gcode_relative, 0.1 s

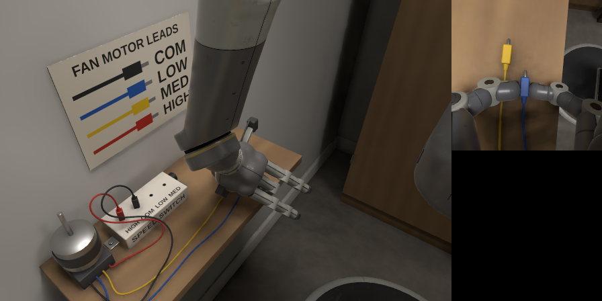R 452 104 853, 8 -56 -82, -99 -13 -1, 10, tips 0 -21 154, 30 119 162, 0 13 155, -30 119 162. Camera 146 535 1399, 51 -57 -65, -76 -65 -3

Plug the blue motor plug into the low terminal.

G91 G1 X0.0 Y0.0 Z0.0 A0.0 B0.0 C0.0 S22.0
M100 (thumb) 0.0 -4.1 2.4
M100 (index) 0.0 5.1 -4.1
M100 (middle) 0.0 7.5 3.7
M100 (ring) 0.0 5.2 -4.0
